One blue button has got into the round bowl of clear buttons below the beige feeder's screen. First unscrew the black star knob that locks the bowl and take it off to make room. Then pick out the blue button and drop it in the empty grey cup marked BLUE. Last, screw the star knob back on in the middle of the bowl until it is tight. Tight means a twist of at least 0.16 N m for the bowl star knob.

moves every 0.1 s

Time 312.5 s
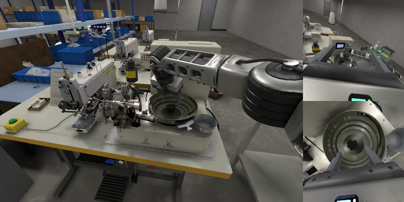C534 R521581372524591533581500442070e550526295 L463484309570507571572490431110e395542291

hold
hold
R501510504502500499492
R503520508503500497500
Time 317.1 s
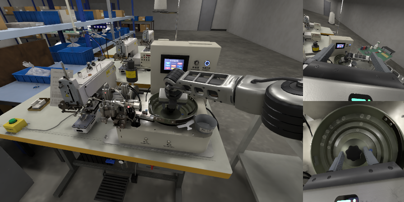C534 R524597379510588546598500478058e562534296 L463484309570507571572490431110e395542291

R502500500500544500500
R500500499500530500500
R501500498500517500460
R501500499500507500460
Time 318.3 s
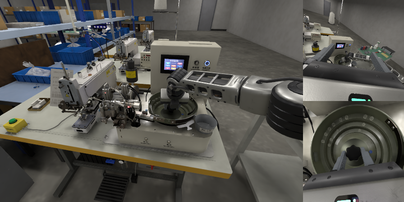C534 R524596379497588547600500506044e565534296 L463484309570507571572490431110e395542291

R498500500500454500500
R498500500500457500500
R498500500500459500500
R499500499500460500500
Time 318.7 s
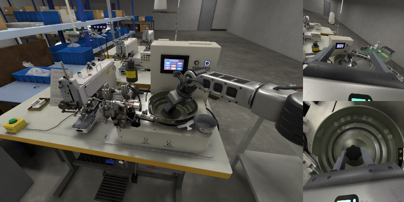C534 R523596378473589537581500559044e572539294 L463484309570507571572490431110e395542291

R499500499501465500500
R499500500501474500500
R500500500500484500514
hold
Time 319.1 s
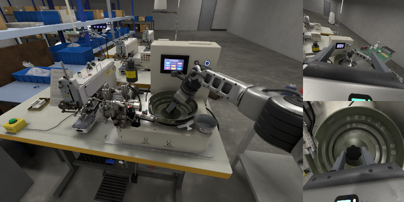C534 R523596378460588523551500586058e564542295 L463484309570507571572490431110e395542291

R500501500
hold
R500500501501508500500
R500499501500521500500
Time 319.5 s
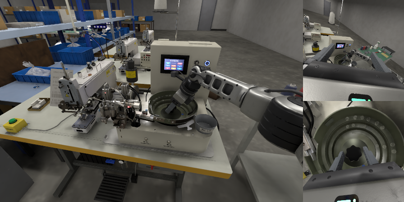C534 R523597378462588527558500581058e565542295 L463484309570507571572490431110e395542291

R502499501500530500500
R501500501500535500500
R501500501500538500500
R501500500500541500500
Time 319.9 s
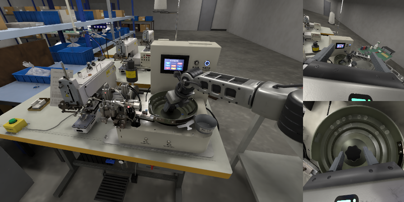C534 R524597378478589541588500547058e572538294 L463484309570507571572490431110e395542291

R501500500500544501500e481484504
R502500500500547501500
R502499500500550500500
R501500500500550500500
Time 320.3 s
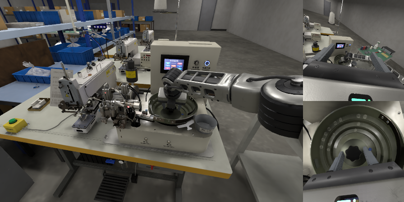C534 R524596379514588545596500471058e560533296 L463484309570507571572490431110e395542291

R500500499500539500500
R500500498500525500460
R501500499500512500460
R500501500500504500460
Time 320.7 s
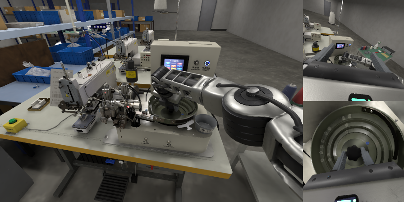C534 R524596378527588538581500442044e544537295 L463484309570507571572490431110e395542291

R500501500500501500490
R500501500500500500490
R500501500500500500490
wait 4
R499501501500485500500
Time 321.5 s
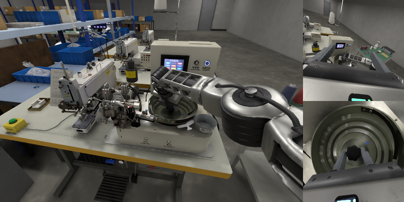C534 R525596378527588539582500443044e543537295 L463484309570507571572490431110e395542291

R499501501500471500500
R499501501500465500500
R498501501500459500500
R498501500500452500500
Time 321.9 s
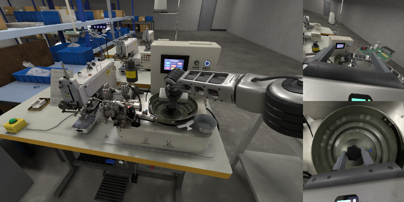C534 R524596379501588547600500497044e562533296 L463484309570507571572490431110e395542291

R498501500500452500500
R498501500500456500500
R498501499500459500500
R499501499500460500500
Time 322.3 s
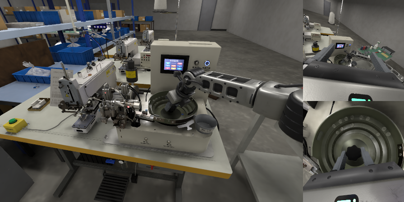C534 R523596378475588540585500552044e572538294 L463484309570507571572490431110e395542291

R499501499500462499500
R499501499500470499500
R500501499500479500514
R500501499500488500500
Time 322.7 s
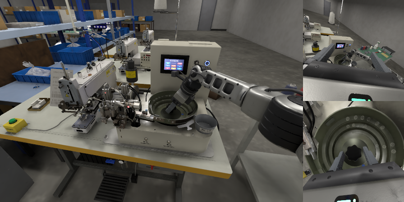C534 R523596378459588524552501586058e565542295 L463484309570507571572490431110e395542291

hold
hold
R500500501500503499500
R501500502500515499500
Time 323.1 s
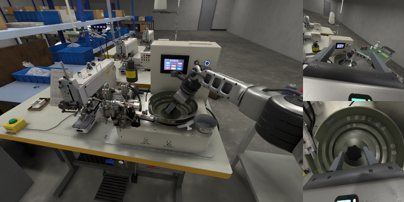C534 R523596378460588524552500586058e564542295 L463484309570507571572490431110e395542291

R501500502500527500500
R501500500500533501500
R501499500500537500500
R501499501500539500500
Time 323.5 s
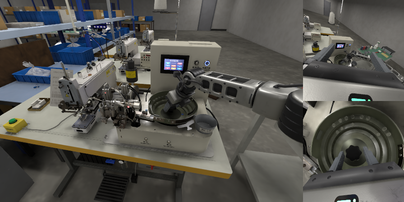C534 R523596378478588541588500547058e572538294 L463484309570507571572490431110e395542291

R501500501500542500500
R501500500500546500500
R501500500500549500500
R502500500501550501500
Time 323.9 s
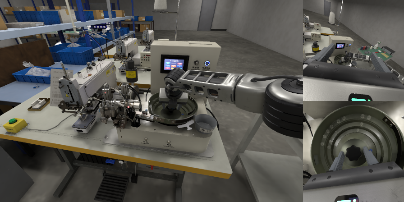C534 R524596379510588546598500480058e562533296 L463484309570507571572490431110e395542291

R502500499501545500500
R501500499500532500500
R500500499500518500460
R500500499500508500460
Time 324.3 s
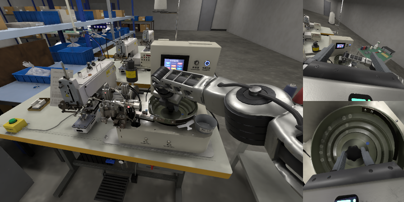C534 R525596378527588539581500442044e545537295 L463484309570507571572490431110e395542291

R500500500500502500460
R500500500500500500490
R500500500500493500490
R499500500500480500490
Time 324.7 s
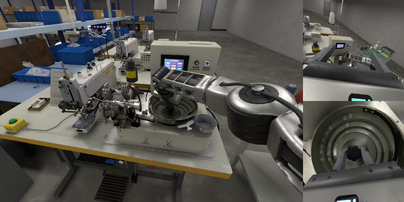C534 R525596378524588540585500448044e546536295 L463484309570507571572490431110e395542291

R499500500500470500500
R499501500500463500500
R498501500499456500500
R498501500499453500500
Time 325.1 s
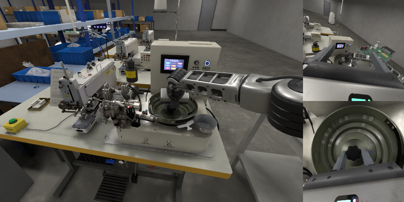C534 R524596379502588547600500496044e565533296 L463484309570507571572490431110e395542291

R498501500500455500500
R498501499500457499500
R499501499500459499500
R499501499500460500500
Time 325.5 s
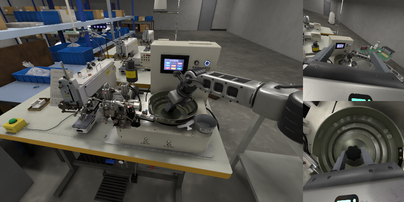C534 R523596378470588536577500563044e572538294 L463484309570507571572490431110e395542291

R499501499500465499500
R500501499500473499500
R500501499500483500514
R500501499500492500500
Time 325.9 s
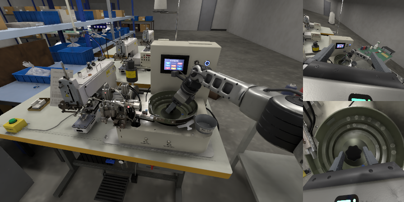C534 R523596378459588524551501586058e564542295 L463484309570507571572490431110e395542291

R500500500
hold
R500499501501507499500
R501500502500520499500
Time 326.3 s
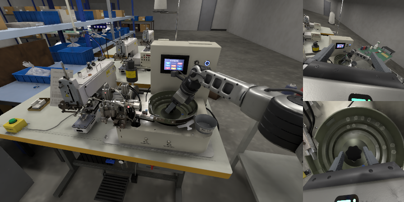C534 R523596378462588527557500582058e565542295 L463484309570507571572490431110e395542291

R502500501500530500500
R501500500500535500500
R501500500500538500500
R501500501500541501500
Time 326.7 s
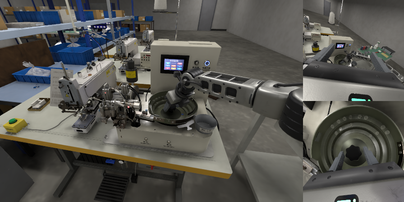C534 R524596378481588543591500542058e572537294 L463484309570507571572490431110e395542291

R501500501500544501500
R502499500500547500500e471487504
R502499500500549500500
R501500500500550500500
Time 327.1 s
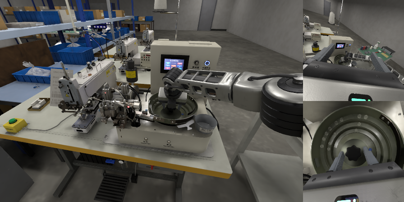C534 R524596379513588545596500473058e561532296 L463484309570507571572490431110e395542291

R501500499500540500500
R500500499500526500460
R501500499500514500460
R500501499500505500460
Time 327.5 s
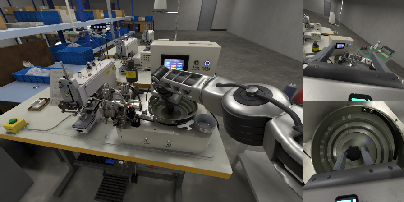C534 R525596378527588538581500441044e544536295 L463484309570507571572490431110e395542291

R500500500500501500490
R500500500500500500490
R499500500500499500490
hold
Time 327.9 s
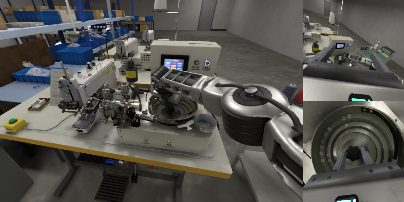C534 R524596378527588538581500442044e543537295 L463484309570507571572490431110e395542291

R499500500500500500500
hold
hold
hold
R499500500500486500500
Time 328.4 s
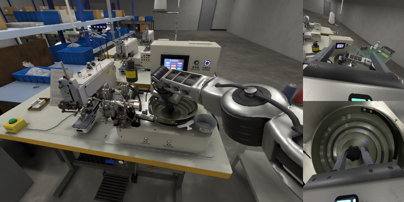C534 R524596378527588538581500441044e543537295 L463484309570507571572490431110e395542291

R499500500500471500500
R499500500500464500500
R498501500500459500500
R498501500500454500500
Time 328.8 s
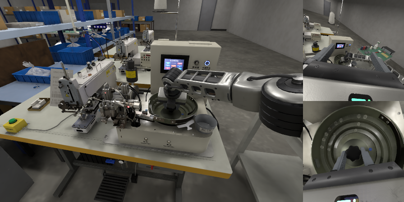C534 R524596379505588547599500488044e563532296 L463484309570507571572490431110e395542291

R498501500500454500500
R498501499500456499500
R498501499500458499500
R499501499500460499500
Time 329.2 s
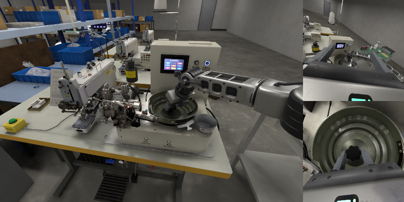C534 R523596378478588542589500546044e572537294 L463484309570507571572490431110e395542291

R499501499500462499500
R500501499500469499500
R500501499500479499514
R500501499500489500500
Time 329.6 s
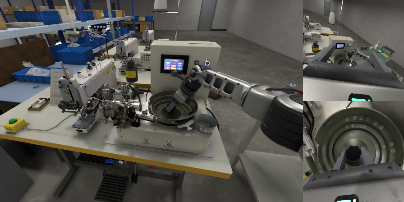C534 R523596378460588525553500585051e565541295 L463484309570507571572490431110e395542291

hold
hold
R501500501500503499500
R501499502500514499500
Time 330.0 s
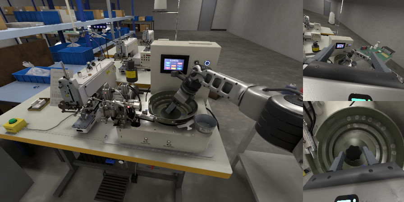C534 R523596378460588524552500586058e564542295 L463484309570507571572490431110e395542291

R501499501500527500500
R501500500500534500500
R501500501500537500500
R501500501500540500500
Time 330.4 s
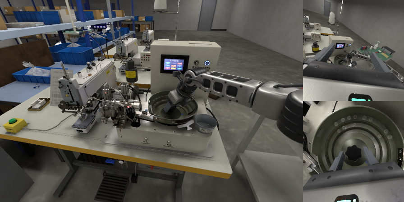C534 R523596378473588538581500559058e572537294 L463484309570507571572490431110e395542291

R501500500500543501500
R501500500500545501500
R501500500500547500500
R501499500500549500500
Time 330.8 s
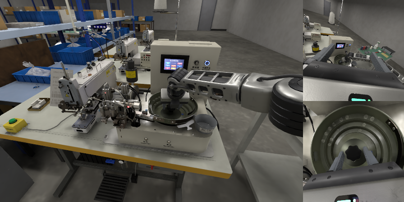C534 R524596379505588546599500490058e562532296 L463484309570507571572490431110e395542291

R501499500501542500500
R501500499500528500460
R501500499500515500460
R500500499500506500460
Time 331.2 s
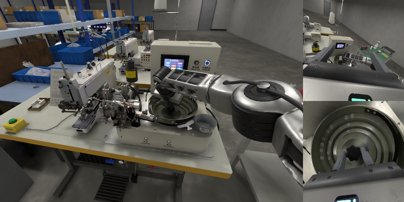C534 R524596378525588540585500447044e547535295 L463484309570507571572490431110e395542291

R500500500500501500490
R500500500500500500490
R499500500500489500490
R499500501500472500500
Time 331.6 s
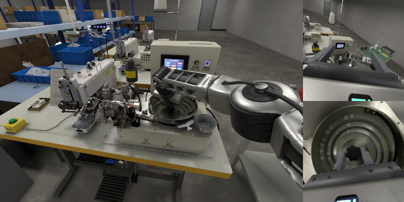C534 R525596378523588541587500451044e550535296 L463484309570507571572490431110e395542291

R499500500500461500500e544487502
R498499500500455500500
R498499500500453500500
R498498500500455500500
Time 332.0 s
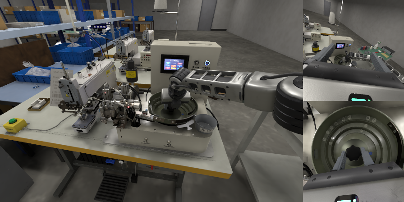C534 R524596378493588547599500513044e568532295 L463484309570507571572490431110e395542291

R498498499500458500500
R499498499500460500500
R499497499500460499500
R499497499500464500500
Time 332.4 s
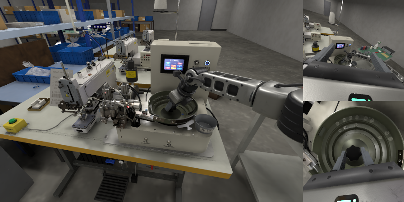C534 R523596378468589534573500568044e571539294 L463484309570507571572490431110e395542291

R500497499501473500500
R500498499501482500500
hold
hold
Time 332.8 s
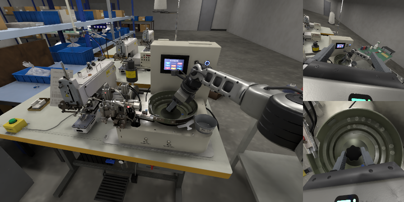C534 R523595378459588524551500586044e564541295 L463484309570507571572490431110e395542291

hold
hold
R501491498500501499500
R501482495499504499500
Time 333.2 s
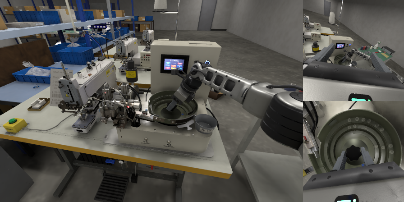C534 R523593377460588525552500585044e566540295 L463484309570507571572490431110e395542291

R503478488499508499500
R504479480498511499500
R505480474498513499500
R506484466498515499500
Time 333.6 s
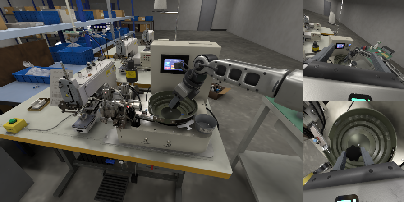C534 R525584368467590529566500575044e580532292 L463484309570507571572490431110e395542291

R507488459499517499500
R508493454499519499500
R508496450499520499500
R508502450499520500500
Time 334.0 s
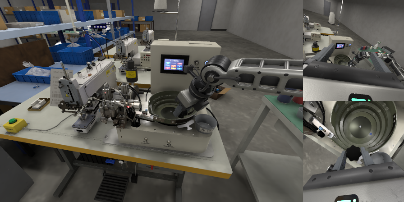C534 R528581351476590536583499556044e596522284 L463484309570507571572490431110e395542291

R508510452500521500500
R507524461501521501500e510497492
R505537471502521501500
R503546482502518501500
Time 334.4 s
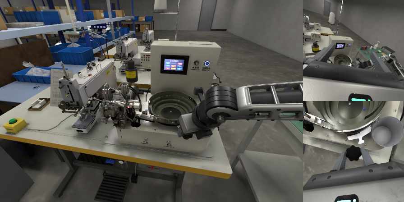C534 R532593333489589545597499524044e601522280 L463484309570507571572490431110e395543291

R501550491501514501500
R500551497501508501500e490529510
R500550500
R500543500
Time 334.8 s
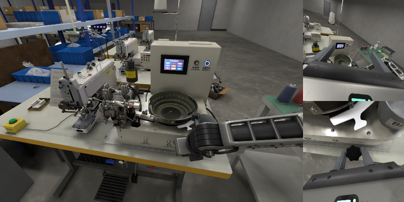C534 R532615331493588546599500515044e598534284 L463484309570507571572490431110e395542291

R501534500
R500519500
R500507499
R500502499
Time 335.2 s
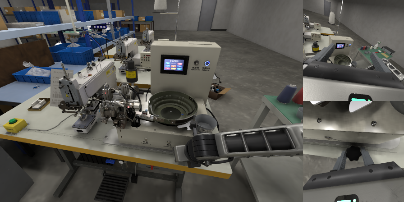C534 R532622332493588547599500515044e597541284 L463484309570507571572490431110e395543291

hold
R500502499499500500517
hold
hold
hold
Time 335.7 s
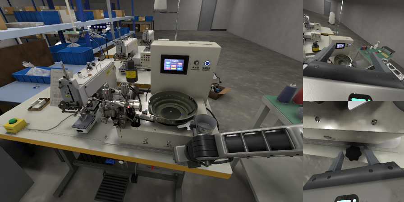C534 R532622331493588546599500515061e597541284 L463484309570507571572490431110e395542291

R500499500
R500490500
R500477500e502482500
R500463500500499499500
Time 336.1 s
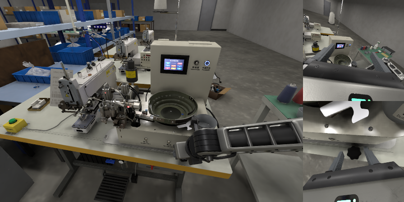C534 R532615331493588546599500515061e597537284 L463484309570507571572490431110e395542291

R500454500499498499500
R500450502498495499500
R501450504497492498500e505467492
R501452511496490498500
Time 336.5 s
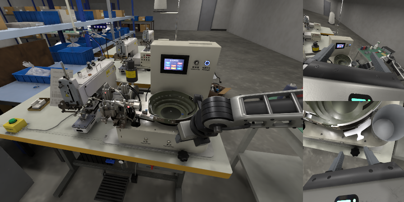C534 R532594333491590543597498524061e600524281 L463484309570507571572490431110e395542291

R502457521496488498460
R503470532496487498460
R504483542496487498462
R505494547496487498500
